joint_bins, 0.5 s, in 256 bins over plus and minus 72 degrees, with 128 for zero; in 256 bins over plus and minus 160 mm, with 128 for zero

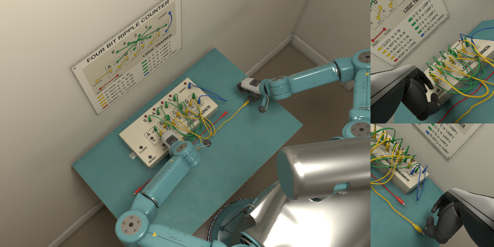R joints 69 66 -92 122 30 -58 74, 452 -276 90, 0 0 -100, 100 1 0, 5, tips 17 33 106, 18 62 108, 6 43 74. L joints 80 33 -97 111 35 -74 88, 491 86 118, 0 -5 -100, -100 4 -1, 5, tips 18 -33 106, 18 -61 108, 7 -44 74. Torso joints 340. Base. Camera 151 345 1387, 27 -26 -93, -69 -73 0

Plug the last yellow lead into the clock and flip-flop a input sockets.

128 128 128 128 128 128 128 13 128 128 128 128 128 128 128 128 128 124 150 120 148 115 128 132 12 128 128 128 128 128 128 128 128 128 128 128 128 128
